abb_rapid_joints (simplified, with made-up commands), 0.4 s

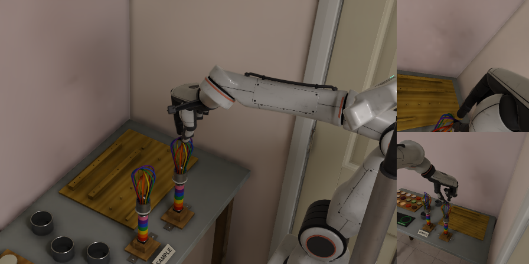R joints -8 -24 120 -53 67 40, 495 -30 316, 6 -4 -100, 79 -61 8, 2, tips 21 50 177, 22 83 179, 9 63 99, -14 57 90, -31 57 79. Torso joints 510. Base. Camera -148 1135 1395, 36 -69 -63, -86 -50 6
MoveAbsJ [-8.5,-24.0,120.2,-52.8,67.3,39.9], v10, fine, tool0;
g_MoveTo 1.6;
Set_thumb [21.2,50.1,176.6];
Set_index [22.4,82.7,178.5];
Set_middle [9.3,63.3,99.4];
Set_ring [-14.3,57.3,90.3];
Set_little [-31.2,57.1,78.7];
Set_torso [509.7];
Set_base [0.0,0.0,0.0];

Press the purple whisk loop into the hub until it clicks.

MoveAbsJ [-5.0,-20.7,114.7,-46.6,71.7,30.8], v80, fine, tool0;
g_MoveTo 2.3;
Set_thumb [21.3,50.2,176.7];
Set_index [22.3,82.8,178.5];
Set_middle [9.1,63.0,103.9];
Set_ring [-14.3,57.3,93.3];
Set_little [-30.2,57.1,81.4];
Set_base [0.1,0.1,0.0];
